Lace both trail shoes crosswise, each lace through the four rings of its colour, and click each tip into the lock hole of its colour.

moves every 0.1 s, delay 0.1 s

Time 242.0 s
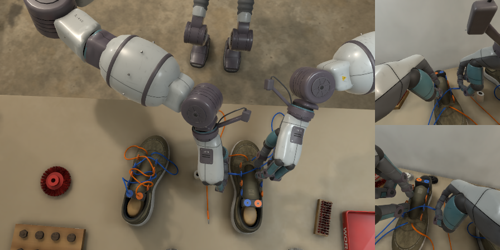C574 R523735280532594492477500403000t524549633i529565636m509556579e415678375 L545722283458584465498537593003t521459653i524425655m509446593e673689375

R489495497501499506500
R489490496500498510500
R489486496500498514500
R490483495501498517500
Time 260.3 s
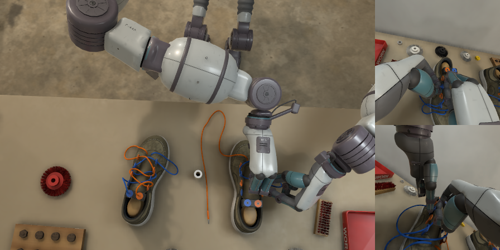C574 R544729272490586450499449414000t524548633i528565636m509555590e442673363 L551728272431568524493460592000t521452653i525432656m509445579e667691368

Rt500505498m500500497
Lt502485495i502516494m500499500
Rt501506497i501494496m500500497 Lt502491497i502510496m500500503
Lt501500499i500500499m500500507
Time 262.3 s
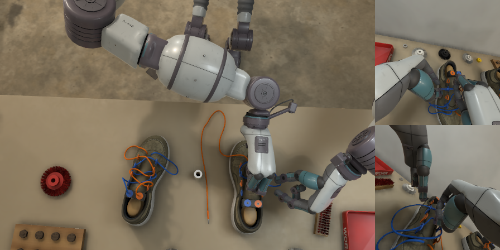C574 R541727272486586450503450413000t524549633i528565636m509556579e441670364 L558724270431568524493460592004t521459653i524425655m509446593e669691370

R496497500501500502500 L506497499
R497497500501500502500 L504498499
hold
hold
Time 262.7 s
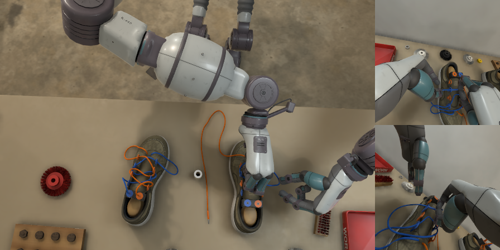C574 R539726272483586452506452413000t524549633i528565636m509556579e441668365 L561723269431568524493460592004t521459653i524425655m509446593e670691371

hold
R498500500
R496499500
R494498500
R493497501 L499500500499500500500
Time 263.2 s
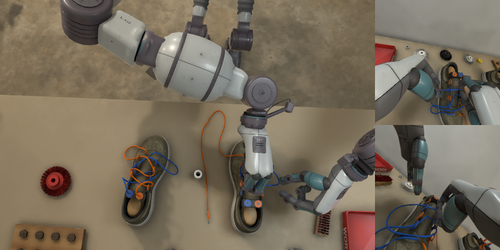C574 R538725272483586452506452413000t524549633i528565636m509556579e440668365 L561723269431568524493460592004t521459653i524425655m509446593e670691371

R492496501 L499499501
R491496500500499498500 L499498501497500499500
R493496498502498493500 L497493502492500496500e504492505
R495496496503497488500 L494489504488499493500e505489506
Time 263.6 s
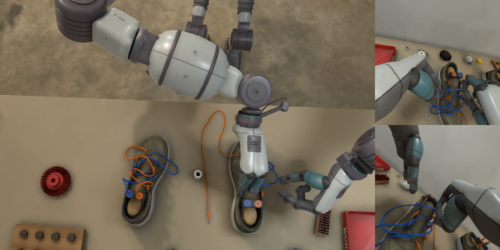C574 R535724272484586451506452413000t524549633i528565636m509556579e436667367 L561723270431569523493463593004t521459653i524425655m509446593e670691371

R496495496504496485500 L491484506484499491500e505487507
R497495495505495483500 L490484507481498490500
R499493494505495482500 L489481507479498490500
R499499495505495482500 L490486508480499490500
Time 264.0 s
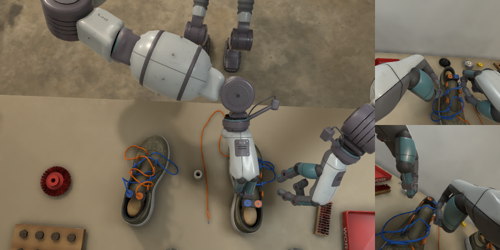C574 R534721270505590456501456410000t524549633i528565636m509556579e427671370 L558717271440580504488487598004t521459653i524425655m509446593e672685374

R499497493504495481500 L490484506480499490500
R498497493505495481500 L490485506480499490500
R499497495505494481500 L489485507480499490500e497495498
R499496495504494482500 L489485507480498489500e496494496
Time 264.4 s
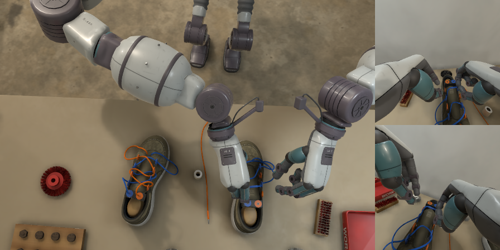C574 R535720268532588465497464407000t524549633i528565636m509556579e419680373 L554710273453585477487519597004t521459653i524425655m509446593e673684375

R499498494505495483500 L489486506481498490500
R499497494504496484500e491512505 L489489504483499491500
R500498497503497488500e495509503 L490497500488499494500
R500499498501498493500 L490504497493499497500
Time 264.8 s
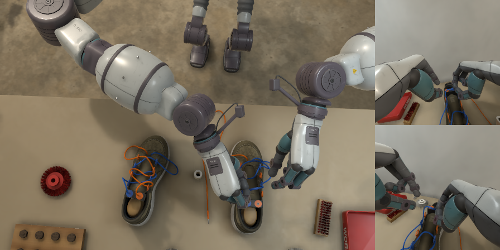C574 R536719267553580473496471404000t524549633i528565636m509556579e413687375 L550705274465582455489545589004t521459653i524425655m509446593e671682374

L490510495
L491512493
L493510494
L495506497
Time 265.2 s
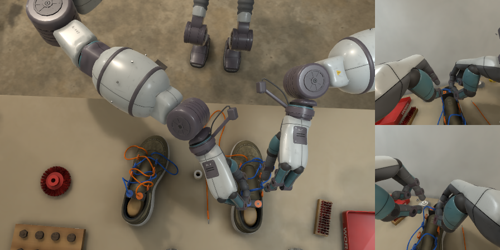C574 R536718266561575476496473404000t524549633i528565636m509556579e412689376 L546707273469579447490553584004t521459653i524425655m509446593e667684370

L497503499
hold
hold
hold
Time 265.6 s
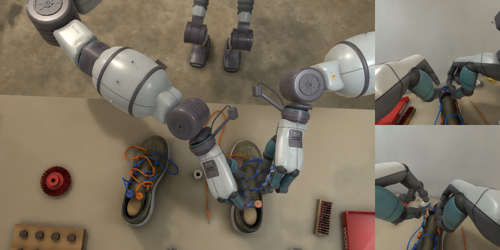C574 R536718266561575476496473404000t524549633i528565636m509556579e412689376 L544709271469579447490553584004t521459653i524425655m509446593e666684368

L499501499
L498502498
L496505497500500499500
L495506496
L495507496
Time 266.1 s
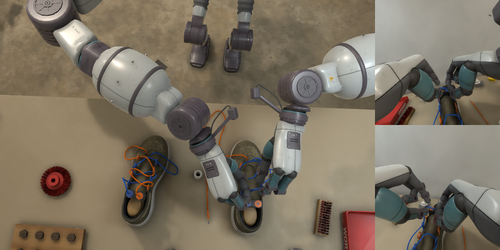C574 R536718266561575476496473404000t524549633i528565636m509556579e412689376 L543710271469579447491553584004t521459653i524425655m509446593e665685368

L496506497
L497504498
L499502498499500500500
L500501499
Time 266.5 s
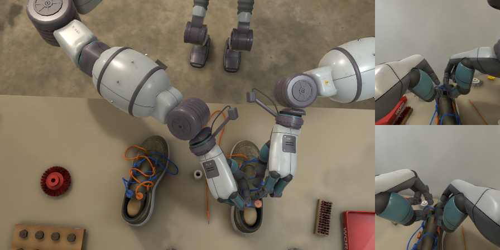C574 R536718266561576476496473404000t524549633i528565636m509556579e412689376 L541712269469579447491553584004t521459653i524425655m509446593e663686366

hold
hold
Lt500497500i500504500
Lt500495500i501505500
Lt500495500i501506500
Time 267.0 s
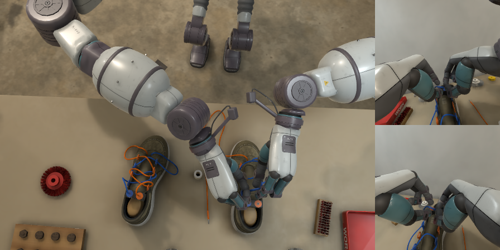C574 R536718266561575476496473404000t524549633i528565636m509556579e412689376 L541713269469579446491554584002t521458653i524427655m509446593e663686366

Lt500495500i501506500
Lt500495500i500506500
Lt500498499i500503499
Lt501493497i501508496m500500497
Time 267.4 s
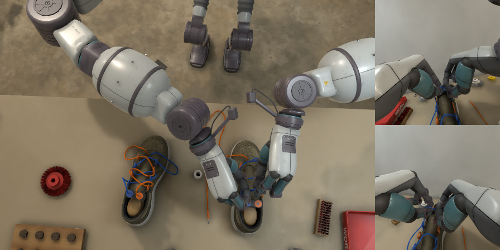C574 R536718266561575476496473404000t524549633i528565636m509556579e412690376 L541713269469579446491554584000t521454654i525431656m509446593e663686366

Lt502484495i503516494m500501496
Lt502483495i503517495
Lm500500496
Lm500500496
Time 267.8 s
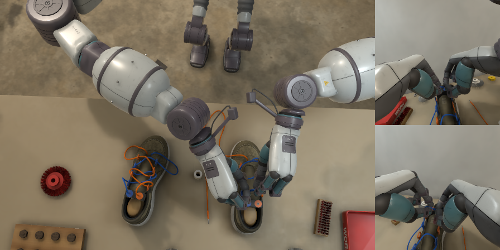C574 R536718266561575476496473404000t524549633i528565636m509556579e412689376 L541713269469579446491554584000t521453653i525433656m509446589e663686366

Li502516494m500500496
Lm500500496
Rt501505498i501495497
Rt499500500i500499500 Lm500500496
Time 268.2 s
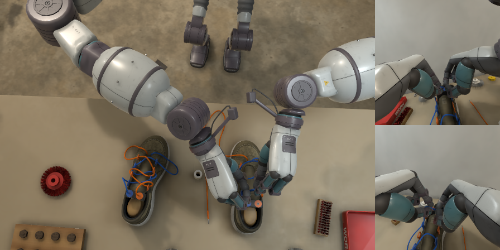C574 R536718266561575476496473404000t524549633i528565636m509556579e412690376 L541713269469579446491554584000t521453653i525433655m509446584e663686366

Rt500499500i500501500
Lm500499497
Rt500498500i500502500
Rt500496500i499505500m500499505
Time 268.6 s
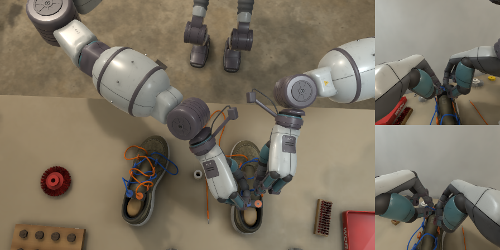C574 R536718266561575476496473404000t524548634i528566636m509556579e412690376 L541713269469579446491554584000t521453653i525433655m509445580e663686366

Rt501493500i499508500m500498509 Lm500499499
Ri499508500m500498509
Rm499500507
Rt500499500m499501505
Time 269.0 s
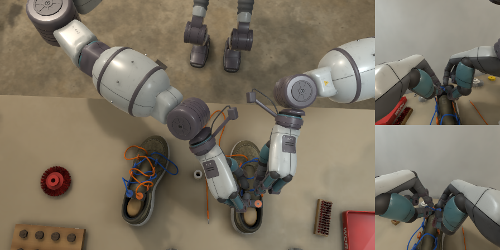C574 R536718266561575476496473404002t524541634i527574636m509554588e412689376 L541713269469579446491554584000t521453653i525433655m509444579e663686366

Rm500501504
hold
R498500500i500500499
R496500500
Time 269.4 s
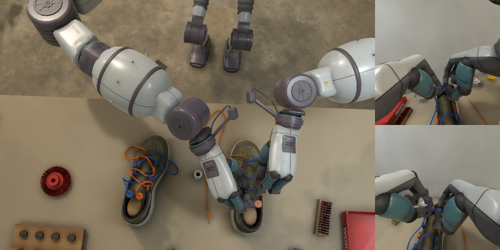C574 R536718266561575476496473404004t524541634i527575636m509555592e412689376 L541713269469579446491554584000t521453653i525433655m509444579e663686366

R493500501 L500501500
R489502501 L500503500
R486506500501500499500 L500505501
R484510500 L501507501
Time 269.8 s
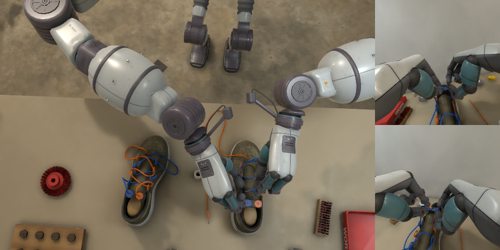C574 R532719266561575476496473404004t524541634i527575635m509555593e410690377 L541713269469579446491554584000t521453653i525433655m509444579e663687366

R484513501501500498500 L502509500501500501500
R485514501 L502510500e501501501
R487513500501500499500 L501510500
R493509500 L499510501
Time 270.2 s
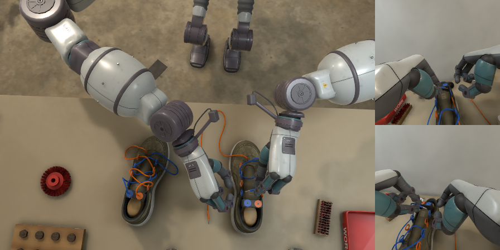C574 R526724267563574477495474404004t524541634i527575635m509555593e406693380 L542717269469579447490553584000t521453653i525433655m509444579e664688366

R498506500 L499509500
R501503499 L500507500
R501501499 L500504500
hold
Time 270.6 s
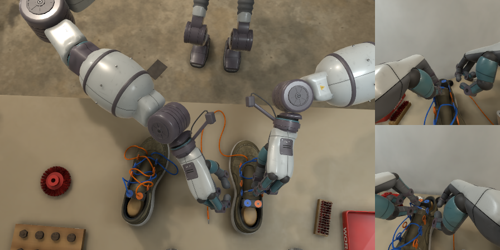C574 R525726267563574477495475403004t524541634i527575635m509555593e405695381 L542721269469579447490553584000t521453653i525433655m509444579e664690366

hold
hold
R502501500498499499500 L499500500499499500500
R503502500496499498500 L498500500497499500500
R504504499495499497500 L496502500496499500500
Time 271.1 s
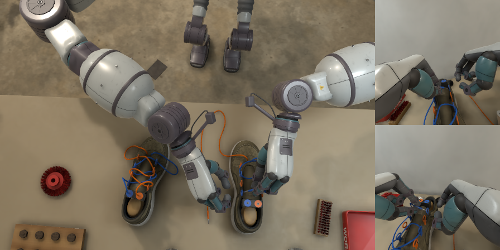C574 R525726267563574477495474404004t524541634i527575635m509555593e405695381 L542721269469578446490553584000t521453653i525433655m509444579e664690366

R506504498495498497500 L494503499497499500500
R508505499e502508498 L492504499498499500500
R508503499499500499500e504504497 L492505498
R508503499 L492504498
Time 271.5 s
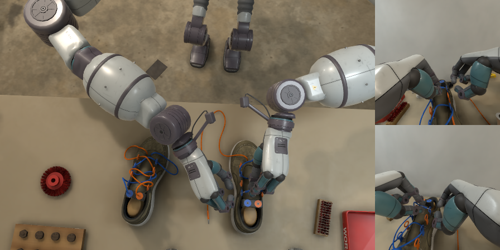C574 R527728266566570474497468405004t524541634i527575635m509555593e405701381 L540722269470576443489557582000t521453653i525433655m509444579e662692364

R508503499 L493503498
R507504499
R505502499
L500500500
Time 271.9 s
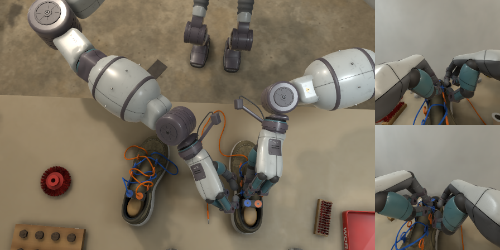C574 R531729266566570473496468405004t524541634i527575635m509555593e407702379 L536723268470576442488557581000t521453653i525433655m509444579e659693362

hold
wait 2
Rt500502499i500499500
Rt500505499i500495500
Rt500505500
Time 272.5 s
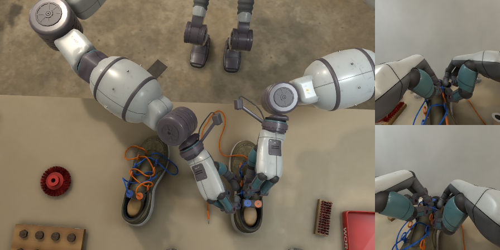C574 R532730265566570473496468405003t524542633i527575635m509555593e408703379 L536723268470576442488557581000t521453653i525433655m509444579e659693362

Rt500504500i501495500
Rt500503500i501495500
Rt500503500i501495500
Rt500503500i500496500
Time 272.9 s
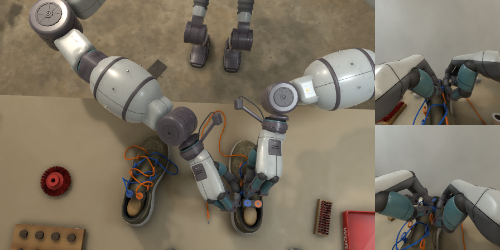C574 R532729265566570473496468405000t524547633i528568635m509555593e408703379 L536723268470576442488557581000t521453653i525433655m509444579e659693362

Rt500504500
Rt500499500i500499500
Rt500501499i500498499m500500499
Rt501502498i501496498m500500497
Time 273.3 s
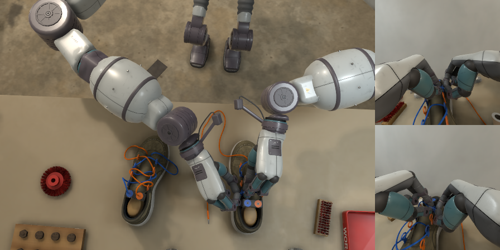C574 R532729265566570473496468405000t524548633i528566636m509555593e408703379 L536723268470576442488557581000t521453653i525434655m509444579e659693362

Rm500499496
Rm500500496
Rt500504498m500500496 Lt500504500i500501500
Ri500496498m500500497 Lt501503499i501500500
